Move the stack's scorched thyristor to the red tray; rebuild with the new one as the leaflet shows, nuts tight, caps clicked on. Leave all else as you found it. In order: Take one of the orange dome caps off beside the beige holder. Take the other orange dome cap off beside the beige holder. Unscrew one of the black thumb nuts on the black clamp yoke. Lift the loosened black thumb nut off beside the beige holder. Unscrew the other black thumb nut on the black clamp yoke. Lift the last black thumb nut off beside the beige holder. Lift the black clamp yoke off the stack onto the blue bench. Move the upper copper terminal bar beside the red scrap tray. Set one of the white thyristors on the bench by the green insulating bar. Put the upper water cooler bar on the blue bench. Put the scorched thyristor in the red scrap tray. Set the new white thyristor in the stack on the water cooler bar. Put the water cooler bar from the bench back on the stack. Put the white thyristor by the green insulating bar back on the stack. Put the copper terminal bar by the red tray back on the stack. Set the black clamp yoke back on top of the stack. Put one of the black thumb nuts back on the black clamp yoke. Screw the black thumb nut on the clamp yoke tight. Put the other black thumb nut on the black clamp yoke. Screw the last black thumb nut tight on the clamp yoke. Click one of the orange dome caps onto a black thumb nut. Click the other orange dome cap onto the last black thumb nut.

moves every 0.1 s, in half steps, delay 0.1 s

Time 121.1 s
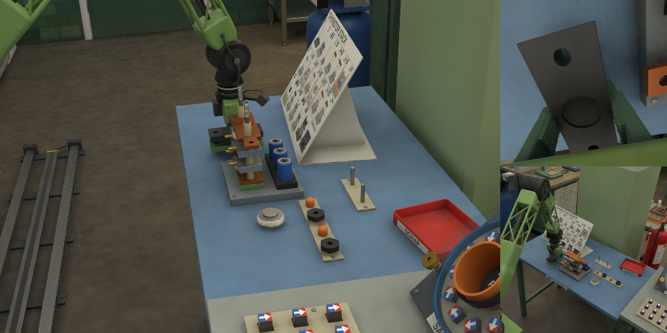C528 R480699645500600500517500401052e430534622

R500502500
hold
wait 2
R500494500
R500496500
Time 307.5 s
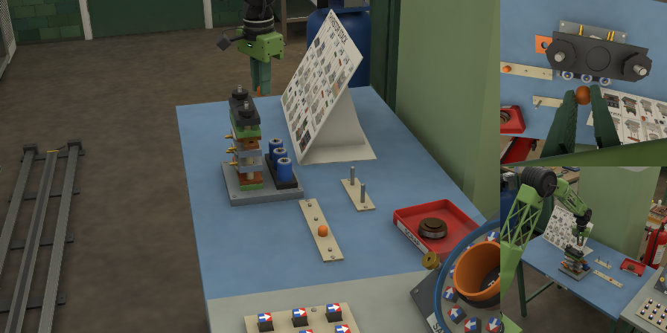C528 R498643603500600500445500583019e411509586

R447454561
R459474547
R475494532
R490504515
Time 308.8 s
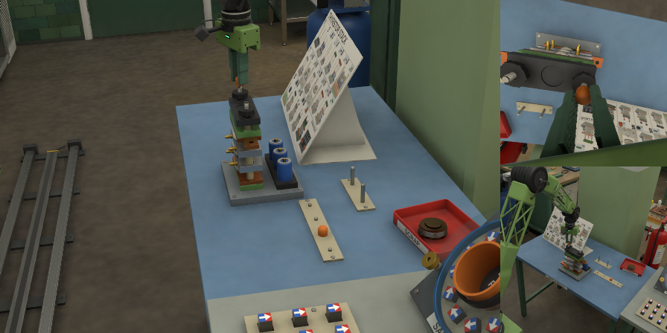C528 R488645616499600500445499583019e404505593

R500518500
hold
hold
R501512498
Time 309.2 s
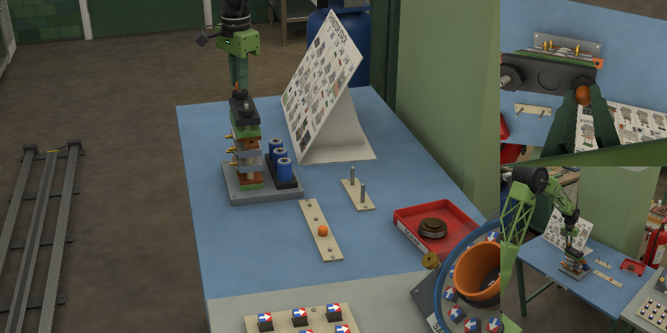C528 R487647616500600501445499583019e405506593

R501506498
R501500498
R501496498
R501494498
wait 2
R501494498500500500517
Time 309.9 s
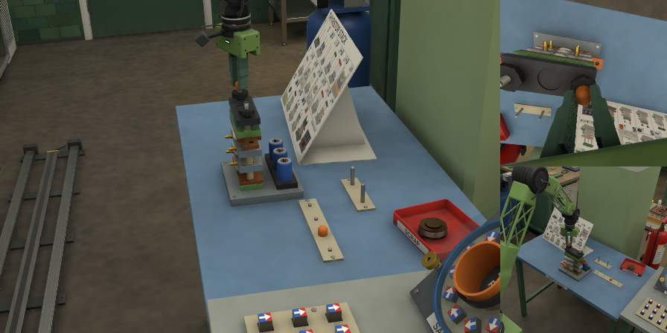C528 R487647616499600501445499583019e405506593

hold
hold
hold
R500488500
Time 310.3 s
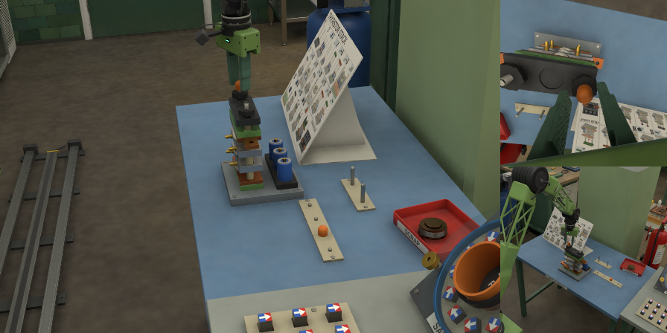C528 R488646615499600501445499583036e405505593

R500468500
R502456494
R510460483
R523478460
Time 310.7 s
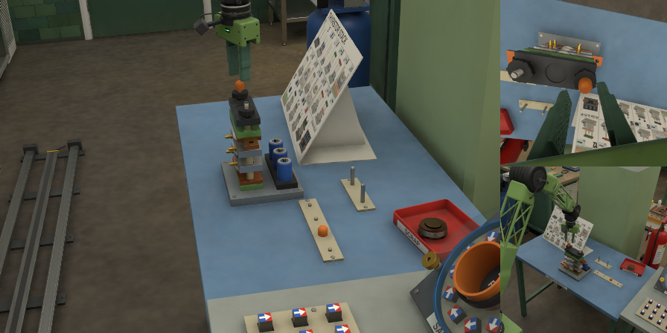C528 R488638614499600501445499583036e401503591

R539498434
R546516417
R549526413
R549532413498500499500
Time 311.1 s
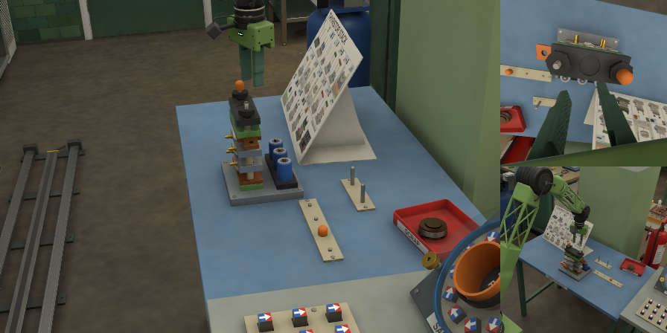C528 R496639600499600501445499583036e405505585

R551538411
R548542414
R547546416
R547550416
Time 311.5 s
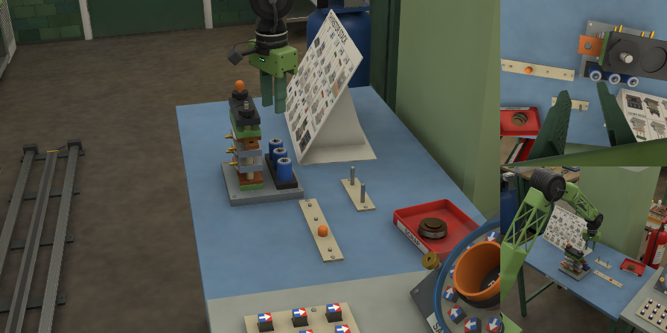C528 R507648581499600500445499583036e416511576

R548552419
R546556420
R544558423
R541564424
